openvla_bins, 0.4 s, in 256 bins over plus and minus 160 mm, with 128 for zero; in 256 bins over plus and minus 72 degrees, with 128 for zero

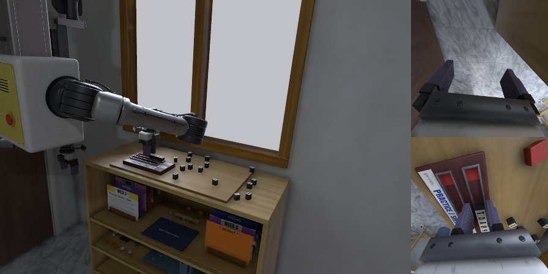R -268 69 1278, -6 95 30, 46 -23 85, 29. L -732 174 1431, -6 95 29, 81 22 -54, 94. Base. Camera 1326, 6 -95 -29

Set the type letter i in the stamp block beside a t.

184 126 111 126 154 136 78 128 128 128 128 128 128 255 128 128 128
